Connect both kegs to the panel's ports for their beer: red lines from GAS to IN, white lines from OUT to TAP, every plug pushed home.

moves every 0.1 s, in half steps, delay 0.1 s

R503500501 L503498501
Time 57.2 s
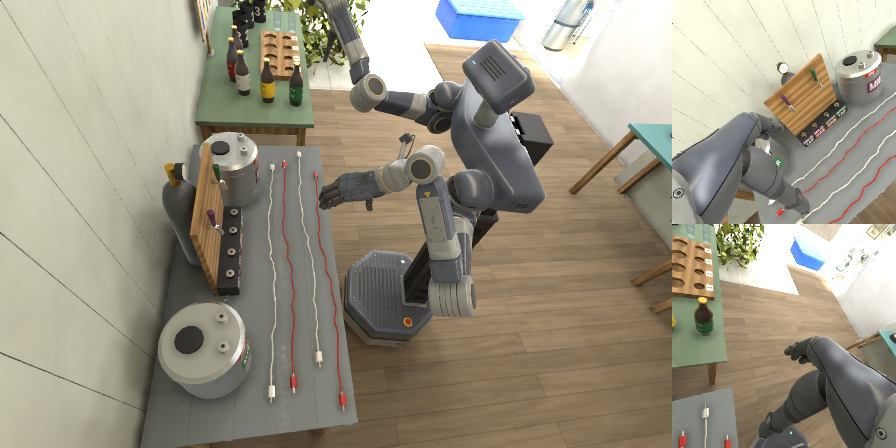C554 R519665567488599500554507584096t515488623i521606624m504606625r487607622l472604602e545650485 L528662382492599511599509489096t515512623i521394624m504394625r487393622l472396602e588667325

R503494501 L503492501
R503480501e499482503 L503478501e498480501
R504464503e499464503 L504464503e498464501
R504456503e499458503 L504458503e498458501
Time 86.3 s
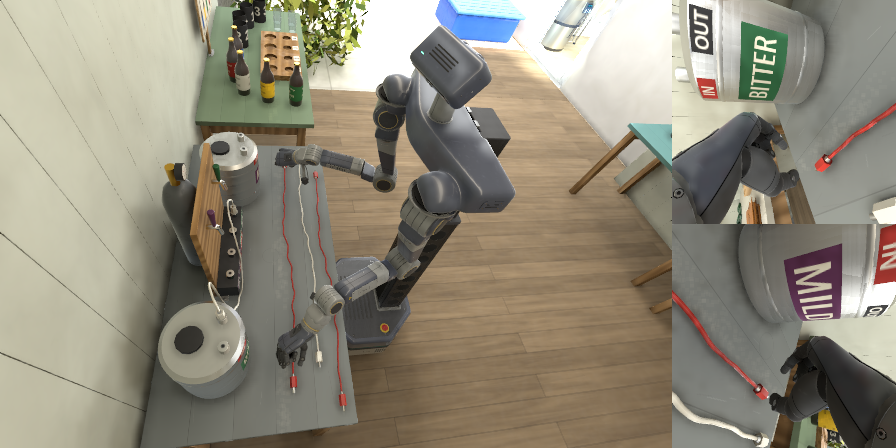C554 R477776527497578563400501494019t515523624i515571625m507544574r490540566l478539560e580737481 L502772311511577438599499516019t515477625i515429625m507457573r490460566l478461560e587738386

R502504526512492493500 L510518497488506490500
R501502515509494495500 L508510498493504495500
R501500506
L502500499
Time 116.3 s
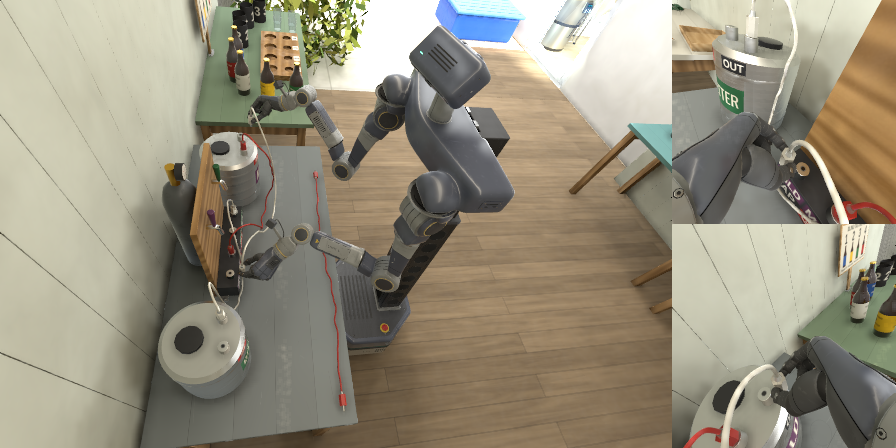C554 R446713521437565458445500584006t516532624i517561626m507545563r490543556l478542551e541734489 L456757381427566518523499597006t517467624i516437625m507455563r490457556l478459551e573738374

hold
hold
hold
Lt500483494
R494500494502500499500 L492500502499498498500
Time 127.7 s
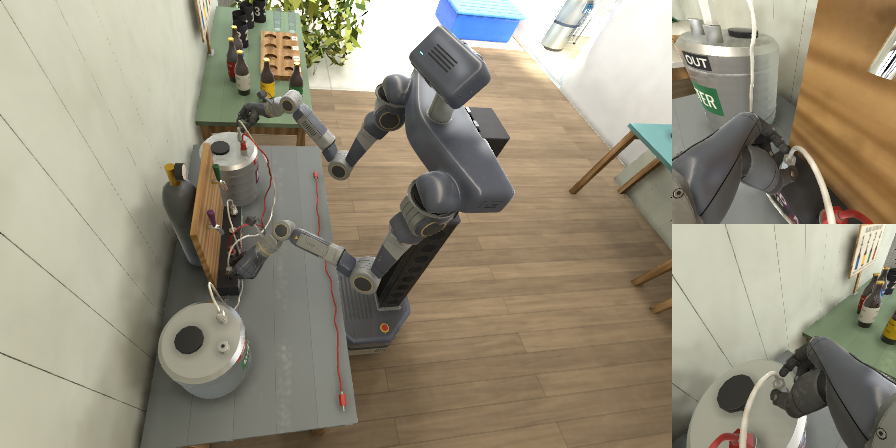C554 R436720514444573462443498582017t515524624i515570625m507543571r490541562l479539558e537732488 L444764384435575515525503597017t515476624i515431625m507457571r490460564l479461558e556734370

R523492510i500499500l500500502 L526494493t500500501m499500502r500500502l500500501
R542492521502500499500t500501500i500498500r500500502 L546490485499502498500t500499500
R563500525511494494500m500500501 L570490470493506495500i500501500
R578508520518488491500r500499501 L584492458487510489500
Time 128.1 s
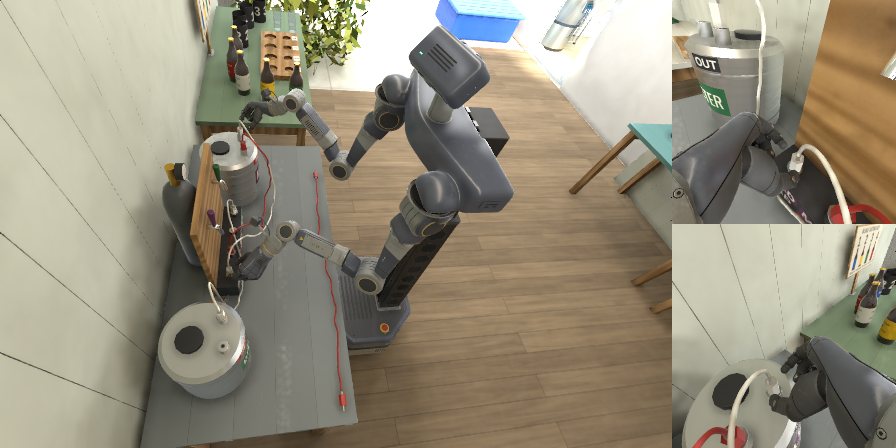C554 R442719518444574463442497581020t515522624i515571625m506544574r490541564l479539560e540734488 L451762381437576515527503596020t515478625i515428625m506457574r490460566l479461559e566737371

R575518506521484489500r500499501 L583498447483514484500
R561526491525482487500 L574504443479518482500
R550530483527480486500 L567508442478520480500
R546532480526480484500 L561508443477520478500
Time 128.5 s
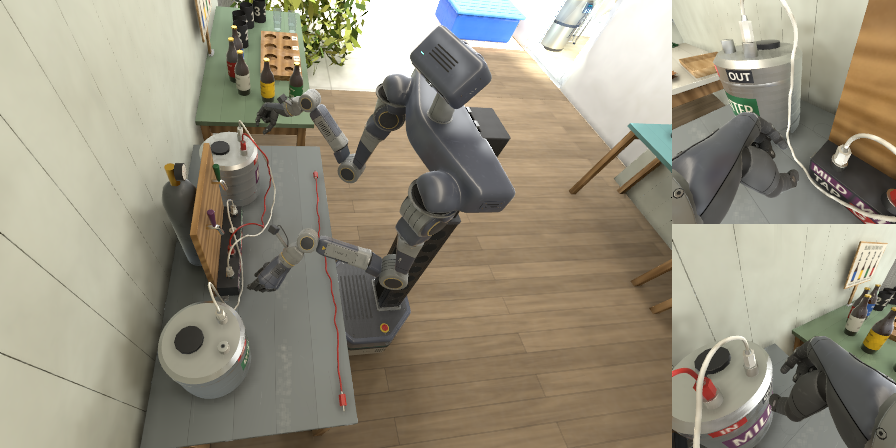C554 R457723518455585471432489573020t515522624i515571625m506543574r490540565l479539560e550737487 L469762370448585511539512591020t515478624i515429625m506457574r490460566l479461559e585739380

R545534483526480484500 L557508445477518478500
R545532483527480486500 L555508446477518478500
R544532486527482488500 L555508446477520478500
R545532490525482487500 L555510446477520478500
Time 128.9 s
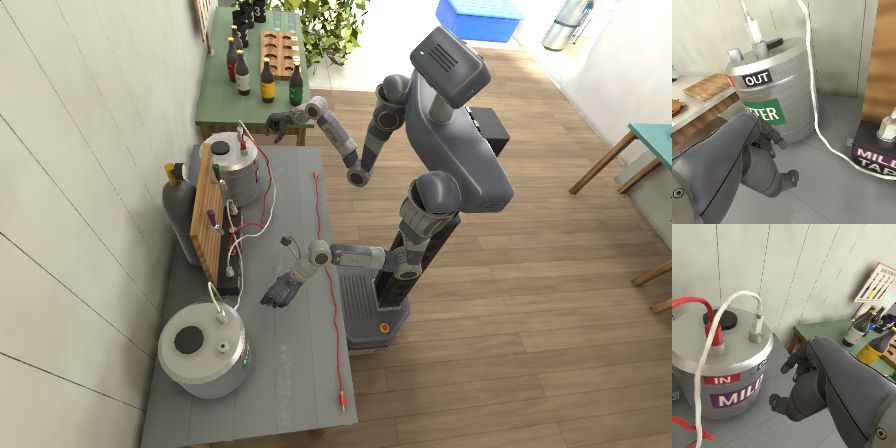C554 R466730515467593481422485560020t515522624i515571625m506543574r490540566l479539560e558738486 L480764359462592504552518584020t515478624i515429625m506457574r490460566l479461559e591738386

R545534495525482487500 L555510446475518479500
R544536497527482488500 L555510446475518479500
R545538499527482488500 L556510448477520478500
R545538504527482486500 L556510448477520478500
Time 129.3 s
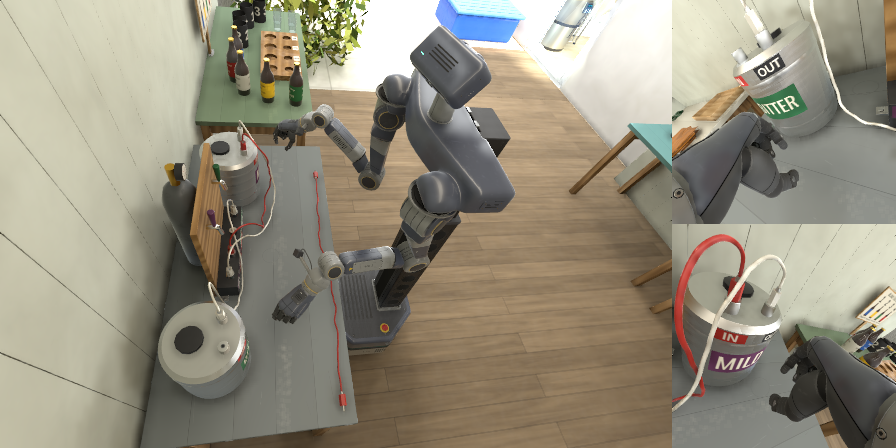C554 R476738515478598497413482546020t515522624i515571625m506543574r490540566l479539560e569739483 L493766347477597491566522571020t515478624i515429625m506457574r490460566l479461559e597736392

R544538506527482486500 L556510448477518478500
R545540508527482488500 L556510448477518478500
R544542511527484488500 L555510446477520478500e508494519
R544542511529484487500 L558512447477520478500
